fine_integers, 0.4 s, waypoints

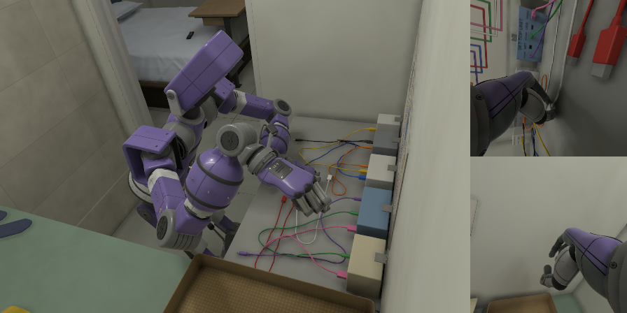R 607 -368 447, 46 -6 -89, 78 -45 43, 10, tips 17 29 107, 18 65 108, 7 43 74, -10 41 66. L 468 168 13, 26 63 -73, -94 33 -6, 4, tips 13 -33 124, 16 -59 125, 6 -44 73, -10 -40 64. Base. Camera 724 -865 1015, -39 68 -62, 91 38 -15
60654,-36776,44741,23942,14456,5348,1013,1749,2892,10666,1750,6486,10763,662,4325,7444,-1028,4061,6569,46849,16799,1265,-14426,19835,5001,380,1323,-3254,12396,1572,-5881,12512,642,-4387,7258,-978,-4035,6421,0,0,0

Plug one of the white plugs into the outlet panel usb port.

60676,-36756,44764,23942,14457,5348,1032,1742,2815,10626,1744,6550,10805,661,4334,7462,-1030,4071,6491,46872,16793,3599,-14430,19834,4986,0,1528,-3773,12283,1672,-5430,12413,644,-4388,6873,-977,-4035,5988,-6,3,0
